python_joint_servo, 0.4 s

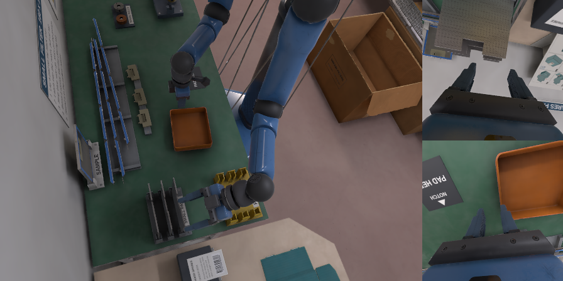R joints -47 14 92 0 -106 56, 381 103 71, 0 0 -100, 17 99 0, 35. L joints 56 14 99 50 -79 -55, 514 557 223, 86 -7 -50, 8 100 0, 71. Torso joints 702. Base. Camera 600 696 1082, -24 -35 -90, -93 35 12
right.servo_j([-0.813, 0.240, 1.611, 0.000, -1.845, 0.982])
right.gripper.move(0.035)
left.servo_j([0.975, 0.248, 1.727, 0.878, -1.375, -0.958])
left.gripper.move(0.071)
torso.move(0.702)
base.move(0.000, 0.000, 0.000)

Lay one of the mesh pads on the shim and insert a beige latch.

right.servo_j([-0.586, 0.238, 1.619, 0.006, -1.853, 0.701])
right.gripper.move(0.050)
